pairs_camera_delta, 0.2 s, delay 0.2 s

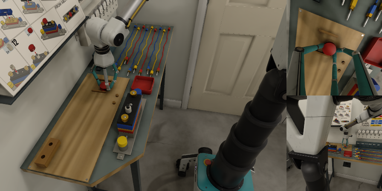R -163 -40 949, -1 68 73, 92 29 -26, 28, tips 0 -45 201, 6 5 200, -6 5 201. Base. Camera 663, -3 -69 -72

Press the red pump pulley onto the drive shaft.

position x=+23 y=-18 z=-64 rotation rx=+0.6 ry=-1.1 rz=+1.1 grip=-15 thumb thumb_x=+0 thumb_y=+25 thumb_z=-4 index index_x=-5 index_y=-21 index_z=-6 middle middle_x=+4 middle_y=-21 middle_z=-6 | base forward=+0 left=+0 turn_left=+0.0
